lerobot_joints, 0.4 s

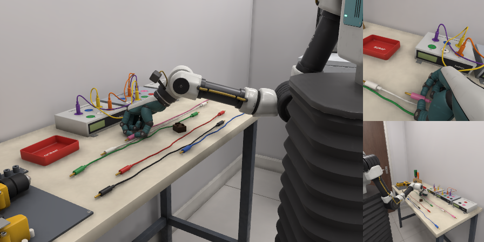R joints 12 9 95 11 -59 39, 549 -253 -1, 23 42 -88, 88 -48 0, 2, tips 19 31 107, 20 52 109, 6 44 71, -10 40 63, -21 40 57. Torso joints 362. Base. Camera 364 706 390, 4 -94 -33, -100 -4 -1
{"j1.pos": 11.8, "j2.pos": 8.8, "j3.pos": 94.7, "j4.pos": 11.4, "j5.pos": -59.4, "j6.pos": 39.0, "grip.pos": 2, "thumb_x.pos": 18.6, "thumb_y.pos": 30.8, "thumb_z.pos": 106.7, "index_x.pos": 20.0, "index_y.pos": 52.5, "index_z.pos": 108.6, "middle_x.pos": 6.5, "middle_y.pos": 43.7, "middle_z.pos": 71.4, "ring_x.pos": -9.6, "ring_y.pos": 40.4, "ring_z.pos": 63.0, "little_x.pos": -21.2, "little_y.pos": 39.6, "little_z.pos": 56.9, "t1.pos": 362.1, "forward.pos": 0.0, "left.pos": 0.0, "turn_left.pos": 0.0}

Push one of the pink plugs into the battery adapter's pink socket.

{"j1.pos": 11.8, "j2.pos": 8.6, "j3.pos": 94.1, "j4.pos": 11.2, "j5.pos": -58.8, "j6.pos": 38.9, "grip.pos": 0, "thumb_x.pos": 17.6, "thumb_y.pos": 34.7, "thumb_z.pos": 104.6, "index_x.pos": 20.0, "index_y.pos": 46.4, "index_z.pos": 105.5, "middle_x.pos": 6.5, "middle_y.pos": 43.7, "middle_z.pos": 67.4, "ring_x.pos": -9.6, "ring_y.pos": 40.4, "ring_z.pos": 59.5, "little_x.pos": -20.3, "little_y.pos": 40.6, "little_z.pos": 54.2, "t1.pos": 361.9, "forward.pos": 0.0, "left.pos": 0.0, "turn_left.pos": 0.0}
